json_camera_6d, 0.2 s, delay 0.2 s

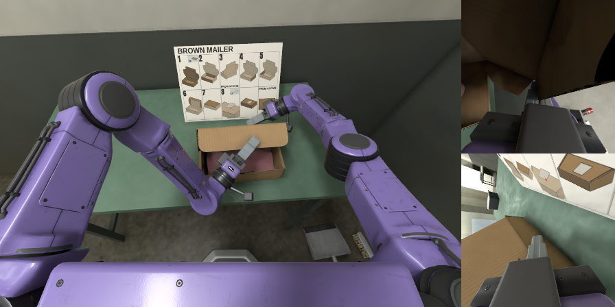R 81 -123 800, -82 37 45, 45 -7 89, 0. L 69 -32 581, 65 -75 15, 4 -16 -99, 6. Base. Head 0 58. Camera 1513, 0 -52 -85
{"right": {"position": [0.081, -0.123, 0.800], "rotation": [-0.356, -0.928, 0.108, 0.453, -0.070, 0.889], "gripper": 0.000}, "left": {"position": [0.069, -0.032, 0.581], "rotation": [-0.760, -0.645, 0.078, 0.036, -0.162, -0.986], "gripper": 0.006}, "base": [0.000, 0.000, 0.000], "head": [0.000, 1.020]}

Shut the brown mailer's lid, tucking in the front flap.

{"right": {"position": [0.074, -0.112, 0.799], "rotation": [-0.356, -0.928, 0.107, 0.455, -0.071, 0.888], "gripper": 0.000}, "left": {"position": [0.070, -0.015, 0.606], "rotation": [-0.757, -0.653, 0.025, 0.036, -0.080, -0.996], "gripper": 0.000}, "base": [0.000, 0.000, 0.000], "head": [0.000, 1.020]}
